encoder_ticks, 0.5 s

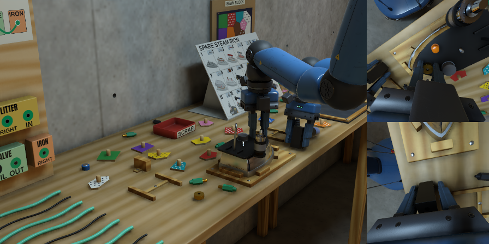R joints -13 9 78 14 -86 91, 469 -72 23, -4 23 -97, 98 18 0, 46. L joints -16 10 90 0 -100 166, 479 98 91, -1 0 -100, 51 86 0, 22. Torso joints 845. Base. Camera -305 1007 536, 73 -60 -33, -64 -77 -2
1900,2150,2931,2203,1071,3088,46,1861,2162,3068,2049,908,3931,22,845,0,0,2048

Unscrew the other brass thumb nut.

1900,2150,2931,2203,1072,3088,46,1861,2162,3069,2047,909,3956,37,845,0,0,2048
